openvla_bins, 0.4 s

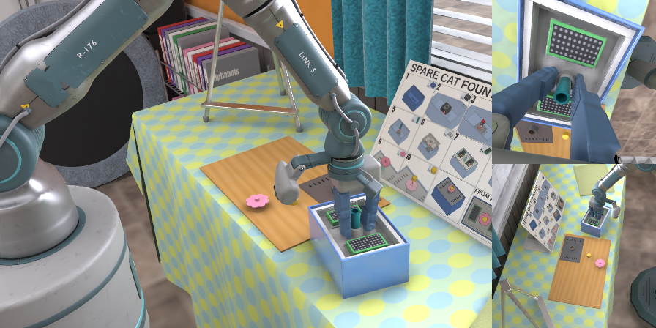R 203 129 1038, 12 86 49, -97 22 -14, 28. Camera 726, -13 -86 -49

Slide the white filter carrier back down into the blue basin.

130 132 121 126 119 122 0
